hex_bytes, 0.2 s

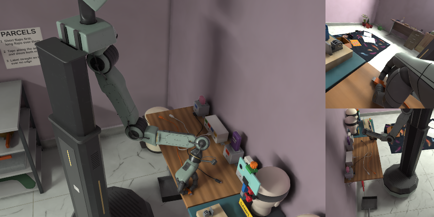R 151 1247 957, 12 97 -23, -85 -2 -53, 4, tips 22 38 128, 24 70 130, 8 52 82, -13 48 73. Base. Camera 1244, 1 60 80, 100 -2 0

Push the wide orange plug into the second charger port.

800800800800800800FFF8008008008008008008018017CF80080E7DC800800800
